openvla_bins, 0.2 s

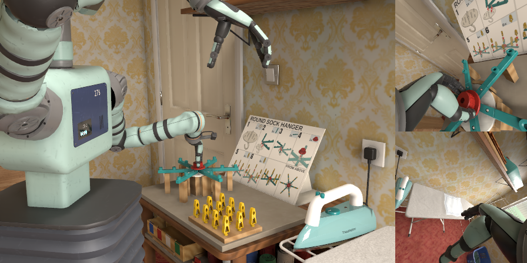R 74 -127 749, 3 98 20, 98 1 -20, 81, tips 13 -10 103, 18 89 104, 3 90 105. L 5 119 1558, 3 98 20, -7 20 -98, 42, tips 13 -12 104, 17 -66 105, 4 -66 105. Base. Camera 567, -3 -98 -20

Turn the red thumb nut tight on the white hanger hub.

128 128 128 128 128 128 255 128 128 128 128 128 128 128 128 128 128 128 128 128 128 128 104 128 127 128 128 130 128 128 130 128 128 128 128
